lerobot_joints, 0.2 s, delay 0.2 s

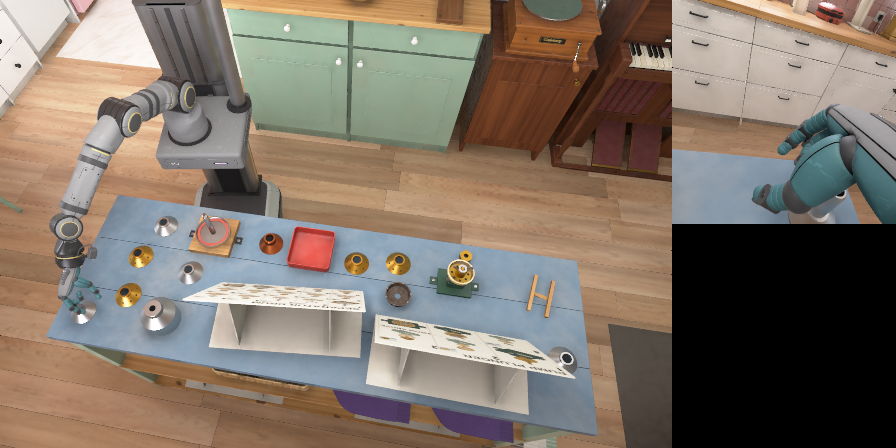R joints 14 54 -9 62 41 25 -3, 692 -155 110, 27 38 -88, 81 -58 0, 24, tips 13 14 105, 13 64 106, 6 37 62. Torso joints 518. Base. Camera 1094 510 1203, -51 0 -86, 1 100 -1
{"j1.pos": 14.2, "j2.pos": 53.9, "j3.pos": -9.2, "j4.pos": 61.7, "j5.pos": 40.8, "j6.pos": 25.5, "j7.pos": -2.8, "grip.pos": 29, "thumb_x.pos": 12.7, "thumb_y.pos": 14.2, "thumb_z.pos": 104.6, "index_x.pos": 12.8, "index_y.pos": 64.4, "index_z.pos": 105.5, "middle_x.pos": 5.6, "middle_y.pos": 36.6, "middle_z.pos": 62.1, "t1.pos": 517.7, "forward.pos": 0.0, "left.pos": 0.0, "turn_left.pos": 0.0}

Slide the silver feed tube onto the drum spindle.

{"j1.pos": 23.7, "j2.pos": 59.8, "j3.pos": -5.9, "j4.pos": 53.6, "j5.pos": 42.1, "j6.pos": 30.2, "j7.pos": -9.6, "grip.pos": 29, "thumb_x.pos": 12.9, "thumb_y.pos": 14.6, "thumb_z.pos": 104.6, "index_x.pos": 12.8, "index_y.pos": 64.1, "index_z.pos": 105.5, "middle_x.pos": 5.6, "middle_y.pos": 36.6, "middle_z.pos": 62.2, "t1.pos": 517.7, "forward.pos": 0.0, "left.pos": 0.0, "turn_left.pos": 0.0}
